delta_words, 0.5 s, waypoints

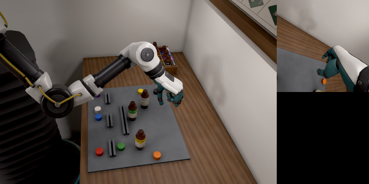R 132 586 593, -1 99 -12, 99 -1 -13, 25, tips 15 19 124, 15 74 126, 6 43 74, -10 40 66, -21 39 60. Base. Camera 735, 2 67 74, 100 -3 0

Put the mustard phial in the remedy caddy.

R left 104 down 19 near 98 tipnear 11 cw 14 tipleft 4 close 1t500500500i500500500m500500500r500500500l501500500 B500500500
